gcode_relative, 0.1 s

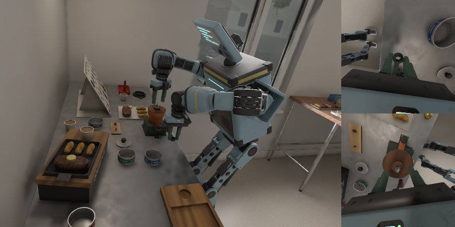R 482 -9 186, 1 0 -100, -90 -44 -1, 56. L 447 183 75, 1 0 -100, 100 -7 1, 29. Base. Camera 858 1019 637, -37 -83 -43, -93 33 16

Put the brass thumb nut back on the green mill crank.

T1 G91 G1 X-5.5 Y-13.9 Z4.5 A0.0 B0.0 C2.6 S43.0
T2 G91 G1 X1.4 Y-8.3 Z22.0 A0.0 B-0.1 C0.2 S0.2
